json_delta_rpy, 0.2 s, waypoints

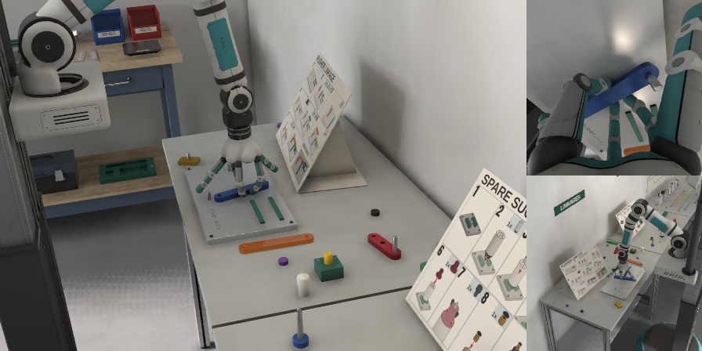R 478 26 30, 0 0 -100, 21 -98 0, 28, tips 0 -22 147, 111 -36 131, 13 18 147, -13 18 147, -112 -37 130. Base. Camera 157 -1525 803, 21 88 -42, 96 -26 -7

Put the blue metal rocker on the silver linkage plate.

{"arm": {"position": {"x": 0.0, "y": 0.0, "z": 10.0}, "grip": 0.07, "thumb": {"thumb_x": 0.0, "thumb_y": 16.0, "thumb_z": -9.0}, "index": {"index_x": -9.1, "index_y": 2.9, "index_z": 7.8}, "middle": {"middle_x": -7.0, "middle_y": -11.0, "middle_z": -7.0}, "ring": {"ring_x": 7.0, "ring_y": -12.0, "ring_z": -7.0}, "little": {"little_x": 10.8, "little_y": 3.6, "little_z": 9.1}}, "base": {"forward": -0.1, "left": -0.3, "turn_left": 0.0}}
